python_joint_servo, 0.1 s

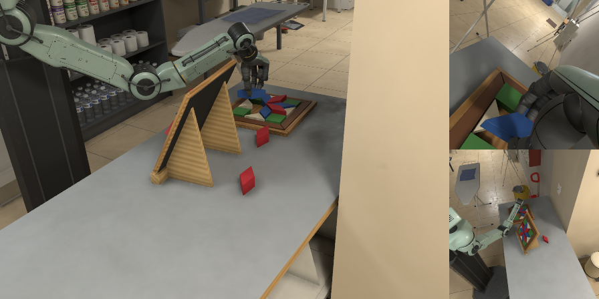R joints -79 50 64 26 -88 -41, 113 738 101, 0 -1 -100, -59 81 0, 36, tips 20 28 149, 31 82 151, 8 83 150, -14 52 67. Torso joints 557. Base. Camera 1542 -2 755, -80 34 -49, 42 91 -5
arm.servo_j([-1.385, 0.880, 1.124, 0.455, -1.539, -0.716])
arm.gripper.move(0.036)
arm.move_thumb(0.020, 0.028, 0.149)
arm.move_index(0.031, 0.082, 0.151)
arm.move_middle(0.008, 0.083, 0.150)
arm.move_ring(-0.014, 0.052, 0.067)
torso.move(0.557)
base.move(0.000, 0.000, 0.000)

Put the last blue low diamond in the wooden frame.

arm.servo_j([-1.387, 0.859, 1.124, 0.450, -1.506, -0.721])
arm.gripper.move(0.021)
arm.move_thumb(0.021, 0.039, 0.146)
arm.move_index(0.030, 0.076, 0.149)
arm.move_middle(0.008, 0.079, 0.149)
